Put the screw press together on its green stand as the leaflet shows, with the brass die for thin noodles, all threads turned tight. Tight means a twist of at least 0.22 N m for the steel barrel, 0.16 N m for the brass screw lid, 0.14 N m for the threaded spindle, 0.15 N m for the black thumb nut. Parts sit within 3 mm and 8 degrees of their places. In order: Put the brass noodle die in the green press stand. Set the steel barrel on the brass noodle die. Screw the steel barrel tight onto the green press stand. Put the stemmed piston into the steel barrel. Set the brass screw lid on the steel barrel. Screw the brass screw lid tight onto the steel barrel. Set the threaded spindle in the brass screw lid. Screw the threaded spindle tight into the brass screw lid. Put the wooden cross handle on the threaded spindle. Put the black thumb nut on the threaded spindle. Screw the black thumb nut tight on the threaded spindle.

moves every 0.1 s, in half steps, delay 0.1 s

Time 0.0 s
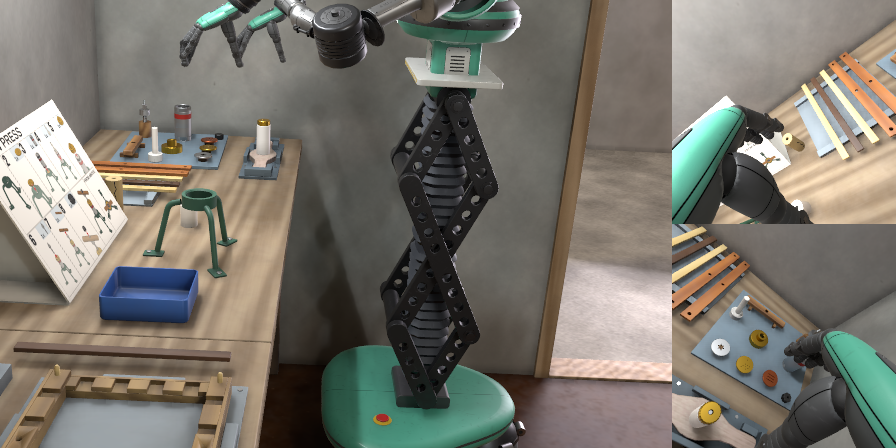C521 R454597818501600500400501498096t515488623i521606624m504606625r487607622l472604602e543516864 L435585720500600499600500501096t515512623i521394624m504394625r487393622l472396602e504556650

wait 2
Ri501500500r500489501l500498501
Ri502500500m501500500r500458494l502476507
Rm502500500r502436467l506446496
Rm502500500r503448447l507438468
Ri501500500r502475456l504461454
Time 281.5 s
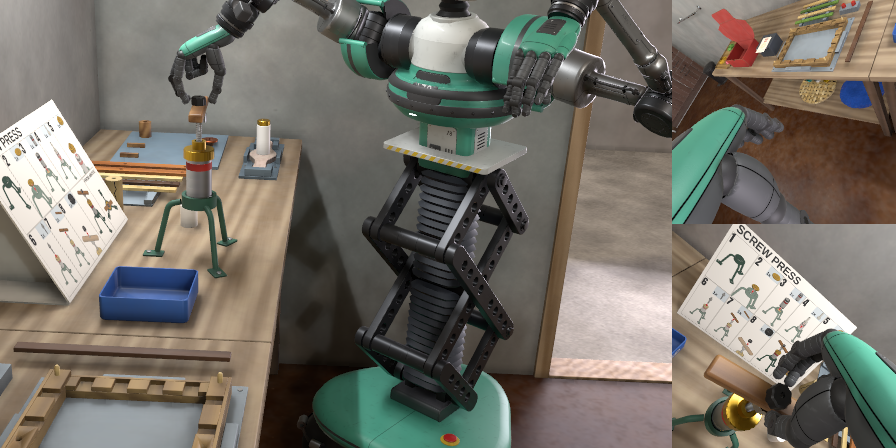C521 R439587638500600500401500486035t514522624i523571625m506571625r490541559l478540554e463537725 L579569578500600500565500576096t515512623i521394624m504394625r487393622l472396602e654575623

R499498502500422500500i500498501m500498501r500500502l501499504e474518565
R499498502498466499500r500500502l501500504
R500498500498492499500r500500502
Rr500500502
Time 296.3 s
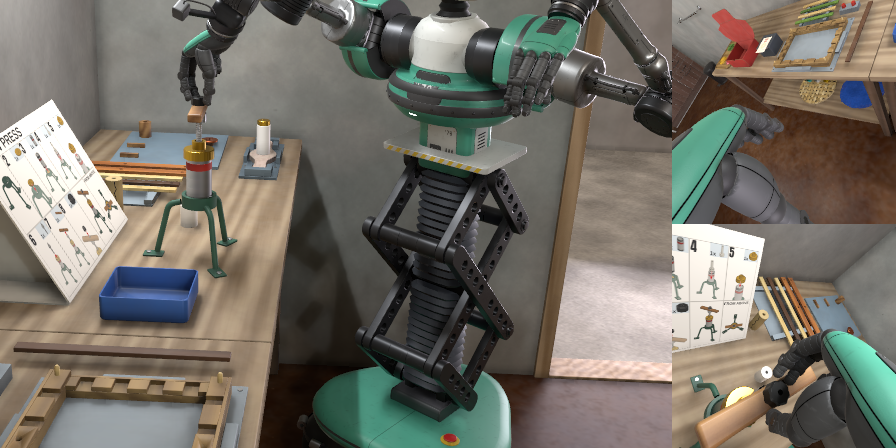C521 R439586639500600500437500578033t513523624i525572625m507571625r490540562l479539556e477544701 L579569578500600500565500576096t515512623i521394624m504394625r487393622l472396602e654575623

Rt501500500r500500502l500500502
hold
Rl500500502
hold
R500500500500494500500
R500500500500484500500e493484516
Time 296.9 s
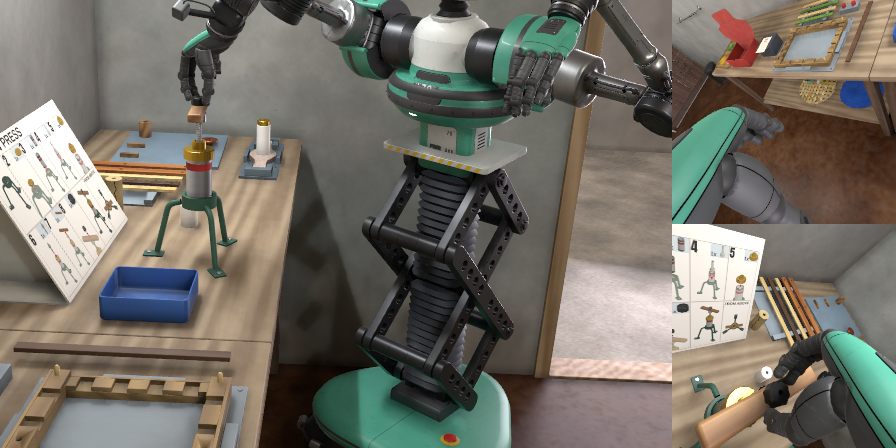C521 R439586639500600500437500577033t515523624i524571625m507571625r490540566l478539559e477544701 L579569578500600500565500576096t515512623i521394624m504394625r487393622l472396602e654575623

R499498502500470500500l501500500
R499498502500454500500
R500498500500442500500
R500498500500438500500
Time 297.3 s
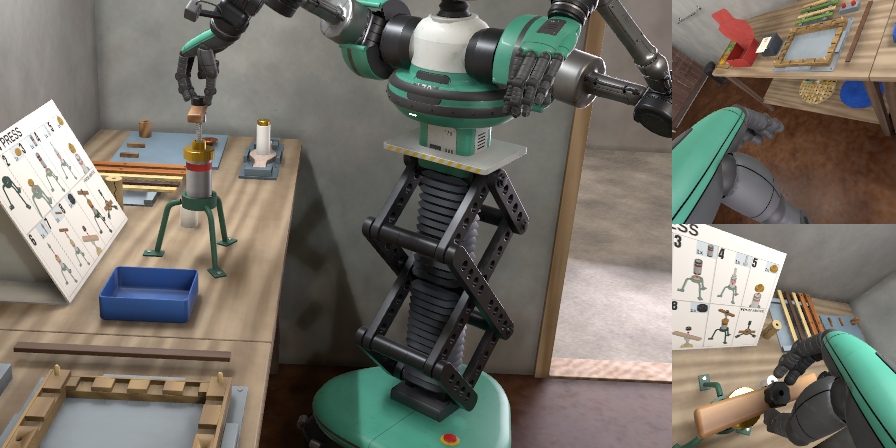C521 R439586639500600500421500562033t515523624i524571625m507571625r490540566l479539559e473540707 L579569578500600500565500576096t515512623i521394624m504394625r487393622l472396602e654575623

R499500502500438500500e470480559
R499498502500438500500
R500498500500454500500
hold
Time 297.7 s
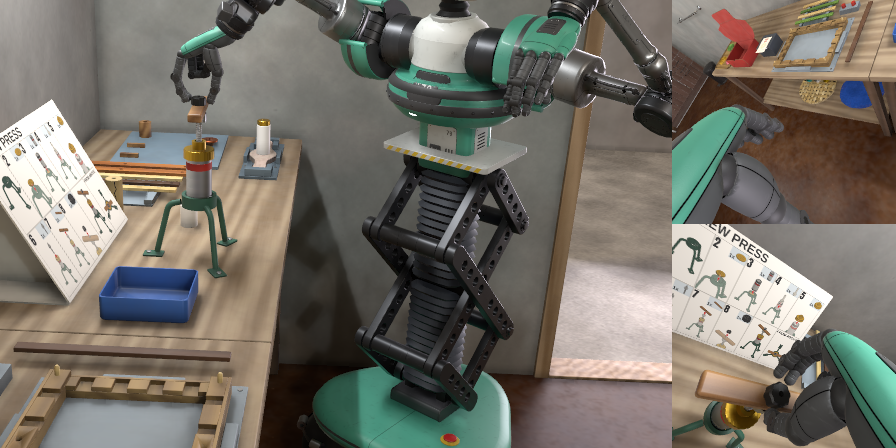C521 R439586639500600500402500519033t515523624i524571625m507571625r490540566l479539559e466536720 L579569578500600500565500576096t515512623i521394624m504394625r487393622l472396602e654575623

hold
hold
Rt500501500i500501500
Rt500505500i500496500m500495500
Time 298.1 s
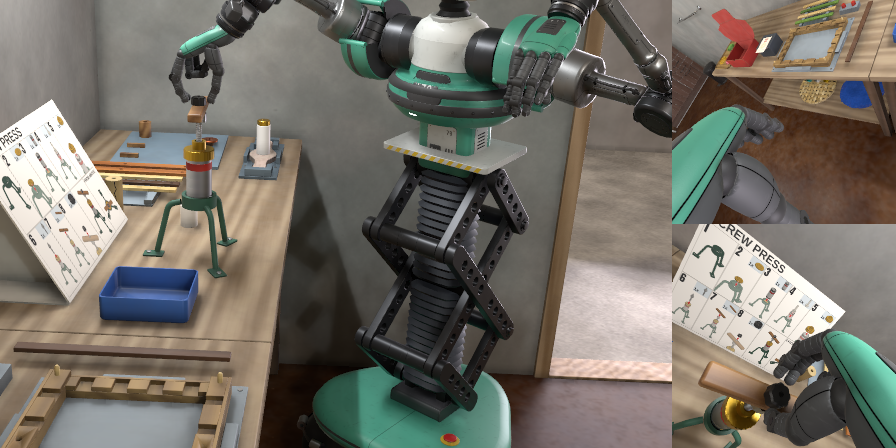C521 R439586639500600500401500511033t515523624i524571625m507571625r490540566l479539559e465536722 L579569578500600500565500576096t515512623i521394624m504394625r487393622l472396602e654575623

hold
Rt500505500m500495500
Rt500505500i500496500m500495500
Rt500499500i500496500m500495500
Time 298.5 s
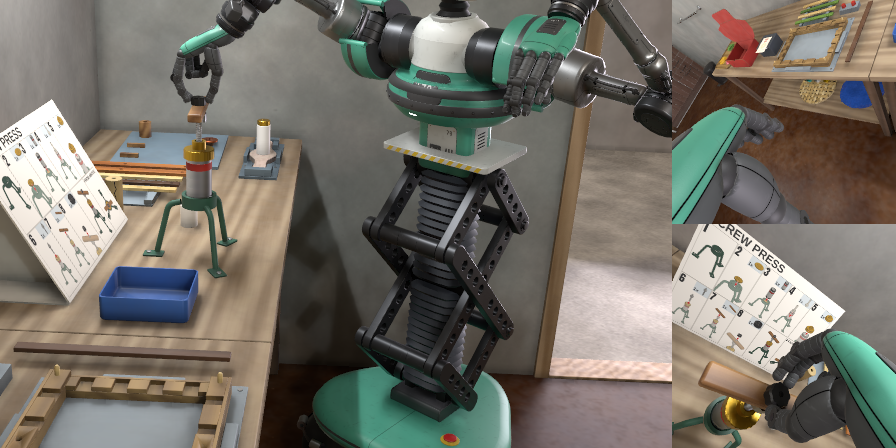C521 R439586639500600500401500511025t515527625i524567625m507566625r490540566l479539559e465536722 L579569579500600500565500576096t515512623i521394624m504394625r487393622l472396602e654575623

Rt500499500i500496500m499500500
Ri500496500
R500500500500498500500t500502499i500501500m500499499
Rt501512497i499497499m500494498r500501499l500500499
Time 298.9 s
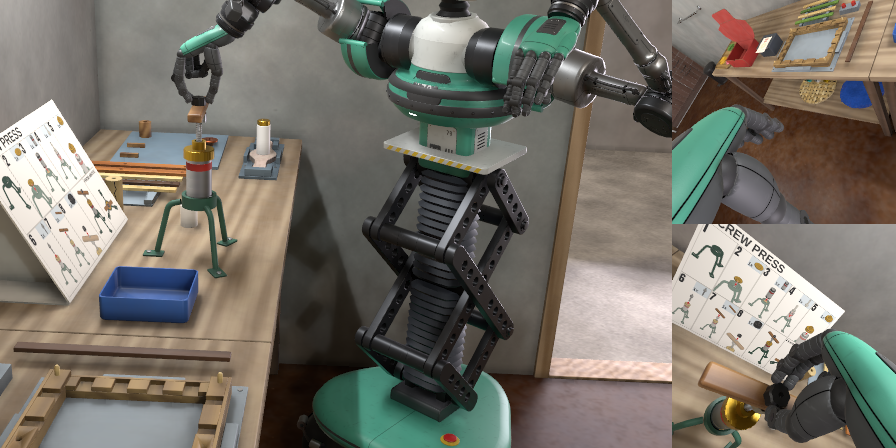C521 R439586639500600500401500511023t515526625i524564625m506565626r490540566l479539559e465536722 L579569579500600500565500576096t515512623i521394624m504394625r487393622l472396602e654575623

Rt502519495i499494498m500490497r500500497l500500497
R500500500500510500500t501514496m500492497
R499500502500526500500t502515496i499493498m500492497r500500497
R500500500500546500500t502517495i499492498m500491497r500500497l501501498
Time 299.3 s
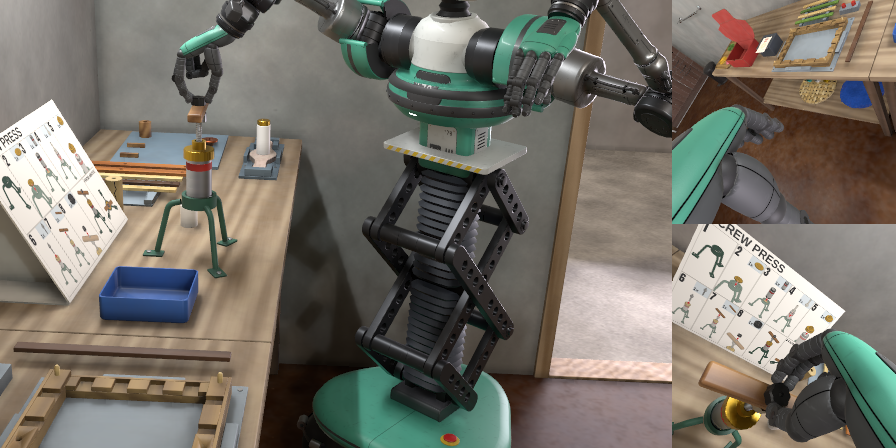C521 R439586639500600500401500513020t515529624i524563625m506564625r491540563l479539557e466537721 L579569579500600500565500576096t515512623i521394624m504394625r487393622l472396602e654575623

R500500500500568500500i499493498l501501498
R501500503500580500500t504520494i499493498m499489496r500500497l500501498e543520427
R503500503500584500500t506522493i498493498m499487495r500500497l500500498
R505500504500562500500t508523492i498493497m498485493l500500498
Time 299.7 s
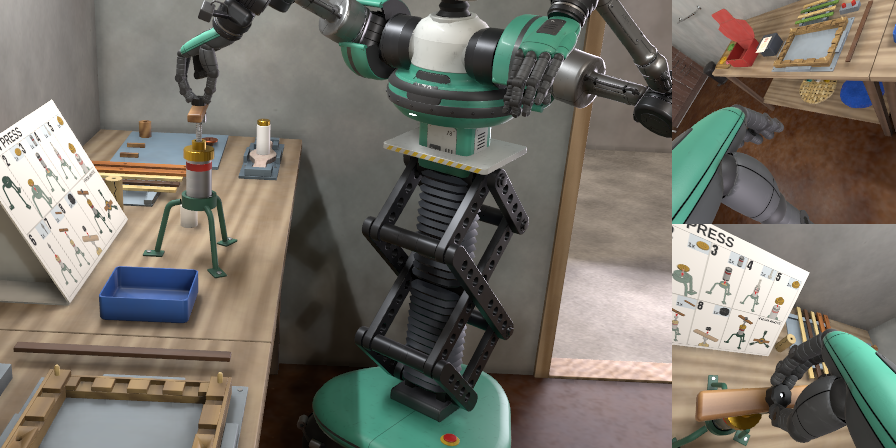C521 R438586638500600500417500556018t511530624i524560625m507565626r491540560l479540555e472540709 L579569578500600500565500576096t515512623i521394624m504394625r487393622l472396602e654575623

R505500504501528498500t511522493r499501498l500500498
Rt513522493m498483493l500501498
R505498504500502500500t514522493
Ri498494498m500485493r500501499
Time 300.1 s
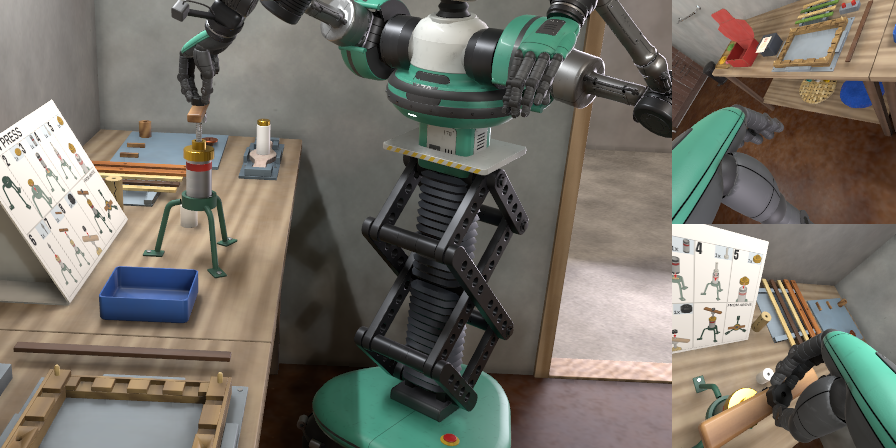C521 R438586638500600500435500576016t508531623i524559624m506565626r490541558l479541552e477544701 L579569578500600500565500576096t515512623i521394624m504394625r487393622l472396602e654575623

Rt514521493
Rt507510498i499497499m500492497
Rt499500500i499500500m499500500r500499501
Rt500499500i500501500m499501500
Rt500498500i500502500m500501500
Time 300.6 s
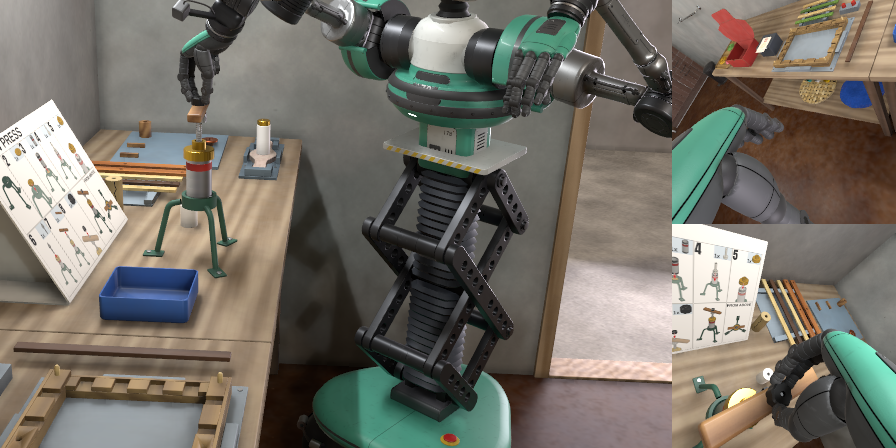C521 R438586638500600500436500577017t508531624i525560624m506566626r490541557l479541552e477544701 L579569578500600500565500576096t515512623i521394624m504394625r487393622l472396602e654575623

R505500504t501498500i500502500m500502500
Rt501497500i499503500m500503500
Rt503494500i499507500m500504499r500500503l500498502
Rt505495500i499508500l500498505
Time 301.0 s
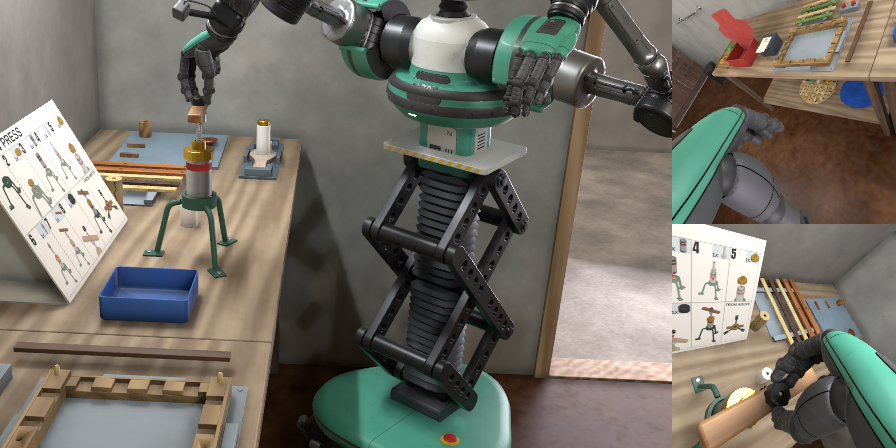C521 R439586639500600500436500577023t508528624i525564625m506568626r490540558l479541552e477544701 L579569578500600500565500576096t515512623i521394624m504394625r487393622l472396602e654575623

Rt505496501i499507501r500499504
Ri500502501r500501504
Rt502499500r500500504l500500502
Rt501500500r500501503
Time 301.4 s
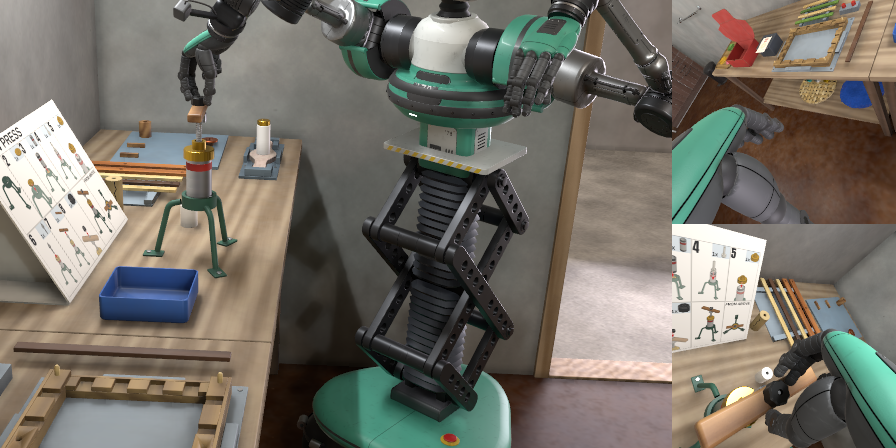C521 R439586639500600500436500577034t513523624i524572625m506571625r490540562l478539556e477544702 L579569578500600500565500576096t515512623i521394624m504394625r487393622l472396602e654575623

Rt501500500r500500502l501500502
Rr500500502
Rt501499500i500501500m500501500l500500502
R500492500t501494500i500506500m500506500l500500501
R500482500
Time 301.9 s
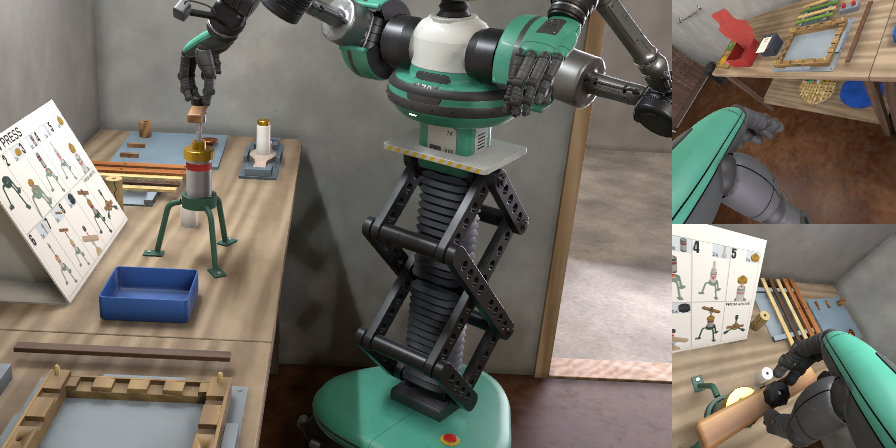C521 R439586639500600500436500577035t515522624i524571626m506572625r490540566l479539559e477544702 L579569578500600500565500576096t515512623i521394624m504394625r487393622l472396602e654575623

R505466504500496500500e509476504
R511452509500490500500t500498500e505462518
R525448524500478500500e486448546
R540458539500462500500e470438579
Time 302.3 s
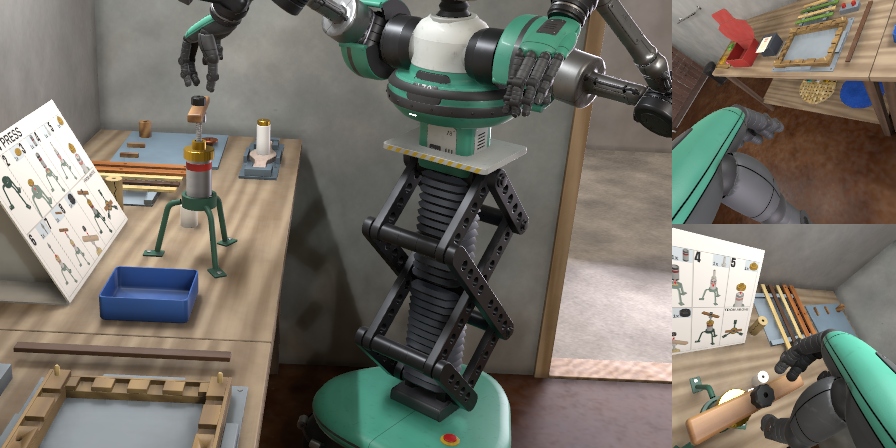C521 R441578640500600500432500573045t515517624i524577626m506577625r490540566l479539559e478539703 L579569578500600500565500576096t515512623i521394624m504394625r487393622l472396602e654575623

R549466548500448500500e473432597
R556474553500434500500e474442609
R558480556501424498500e469462615
R559484554501426498500e470480609
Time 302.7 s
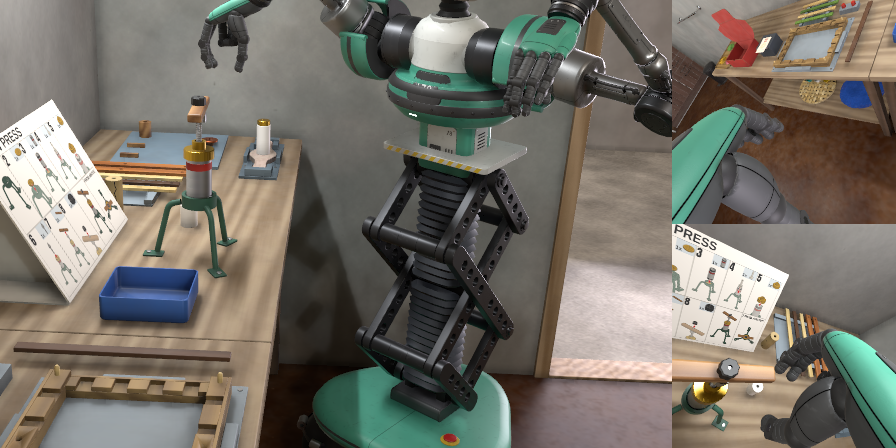C521 R452572650499600499407500538045t515517624i524577626m506577625r490540566l479539559e472526723 L579569579500600500565500576096t515512623i521394624m504394625r487393622l472396602e654575623

R556486551500438500500e477492593
R552492547502456501500
R542494538503472499500
R528496525501486498500
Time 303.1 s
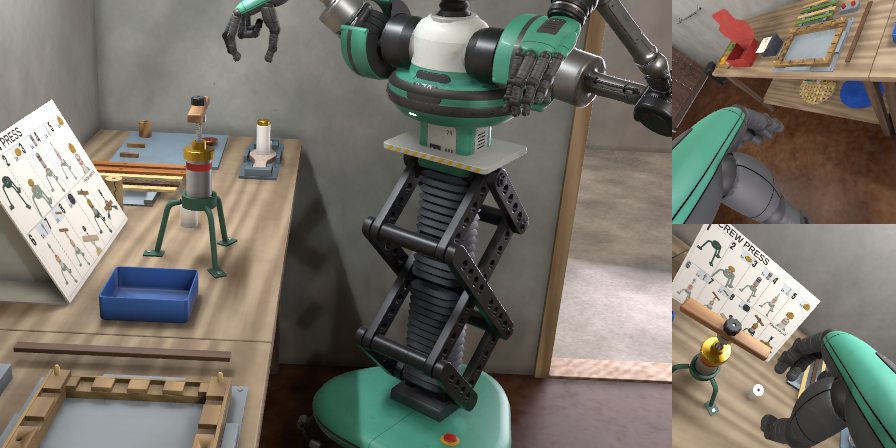C521 R463569661499600499400499498046t515517624i524577626m506577625r490540566l479539559e467523744 L579569579500600500565500576096t515512623i521394624m504394625r487393622l472396602e654575623

R518498514501494498500
R508500508
hold
hold
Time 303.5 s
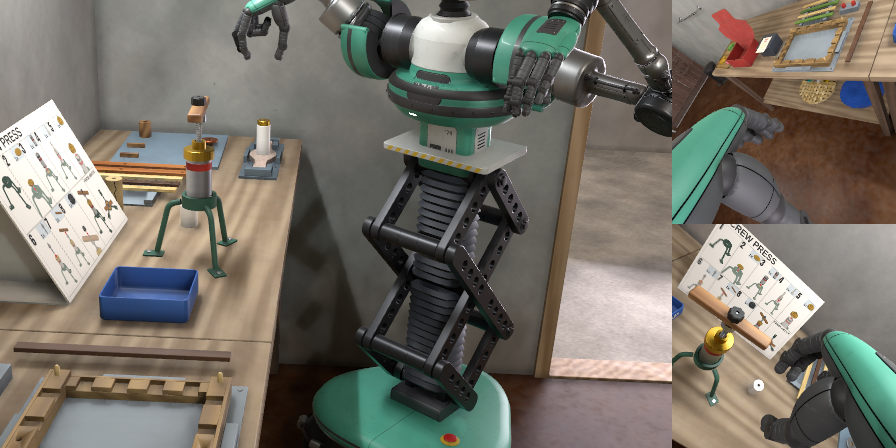C521 R466569664500600500400500493046t515517624i524577626m506577625r490540566l479539559e467524748 L579569578500600500565500576096t515512623i521394624m504394625r487393622l472396602e654575623

hold
hold
hold
hold
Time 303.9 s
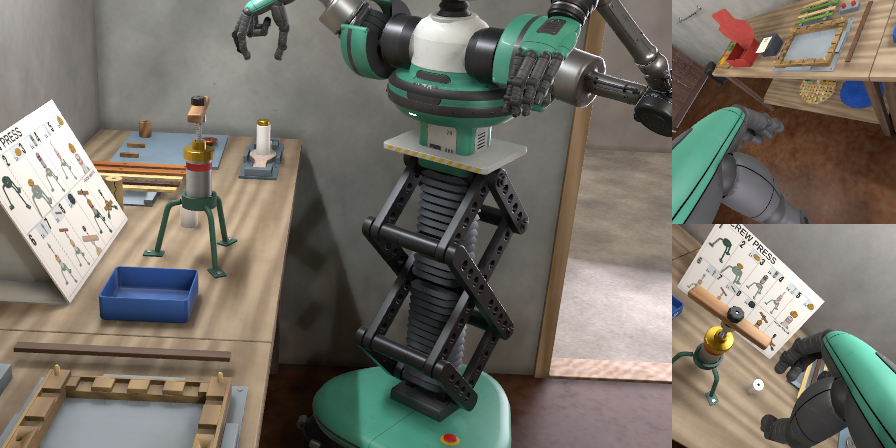C521 R466569664500600500400500493046t515517624i524577626m506577625r490540566l479539559e467524748 L579569578500600500565500576096t515512623i521394624m504394625r487393622l472396602e654575623

hold
hold
hold
hold
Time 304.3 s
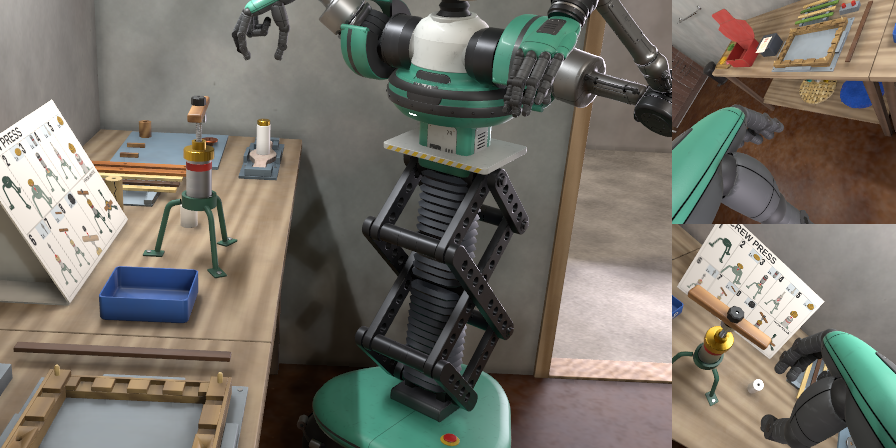C521 R466569664500600500400500493046t515517624i524577626m506577625r490540566l479539559e467524748 L579569578500600500565500576096t515512623i521394624m504394625r487393622l472396602e654575623

done
